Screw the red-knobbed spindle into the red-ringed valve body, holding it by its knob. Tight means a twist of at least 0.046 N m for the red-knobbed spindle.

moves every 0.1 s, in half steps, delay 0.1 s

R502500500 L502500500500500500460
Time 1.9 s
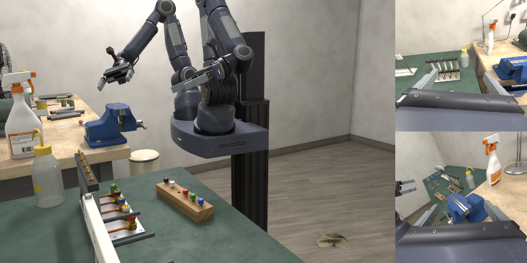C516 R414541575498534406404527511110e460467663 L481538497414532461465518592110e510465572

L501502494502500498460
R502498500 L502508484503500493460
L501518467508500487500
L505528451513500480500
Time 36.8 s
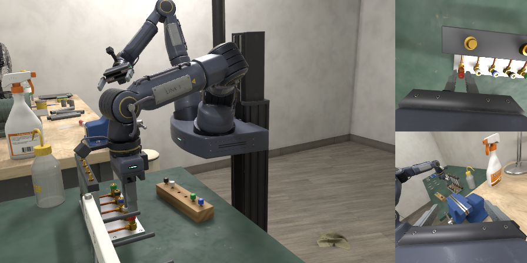C516 R414541575498534406404527511110e460467663 L456593418500600500452500588021e515519468

L502498502
L502496502500502500488
hold
hold
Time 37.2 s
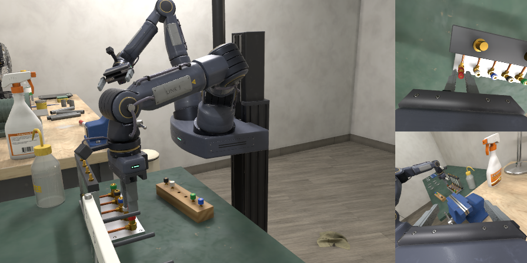C516 R414541575498534406404527511110e460467663 L456593418500600501448500586021e515520467

L501498504
hold
hold
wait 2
L500498502500522500500
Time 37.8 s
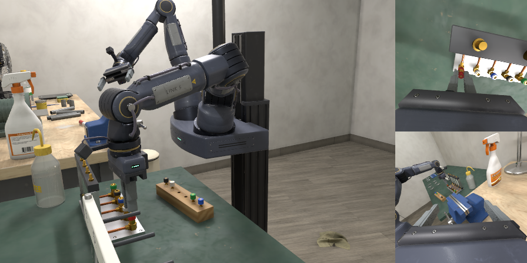C516 R414541575498534406404527511110e460467663 L456593418500600500448500586013e515520467

L500498502500548500500
L500498502500576500500
L500498502500596502500e505514495
L501498504500606502500
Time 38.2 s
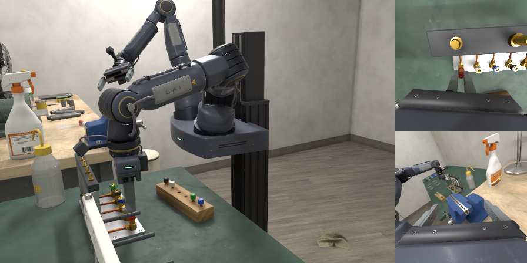C516 R414541575498534406404527511110e460467663 L456593418501600500479500598013e515520467

L501498504500608500500e507518495
L501498504500608500500
L501498504502608502500
L501498504502606500500e501514496
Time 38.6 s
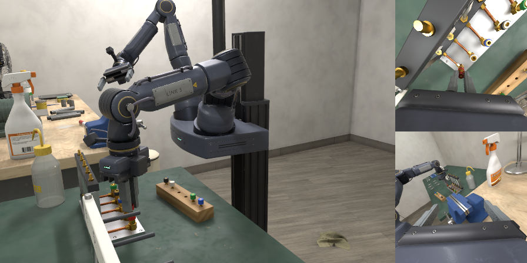C516 R414541574498534406404527511110e460467663 L456593418500600500556500583013e517523466

L501498504502608500500
L501498504502610500500
L501500504502608500500e502514498
L501500504502610502500
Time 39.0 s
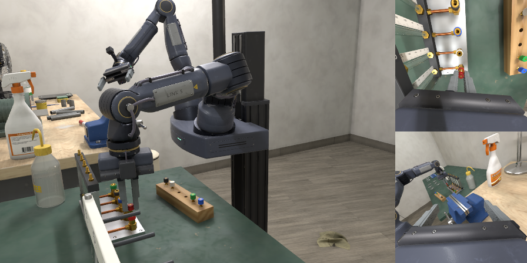C516 R414541574498534406404527511110e460467663 L456593418500600500598500518013e517525466

L501500504502610502500e504514497
L501500504500608500500
L501500504500606500500e504514497
L501500504502608500500
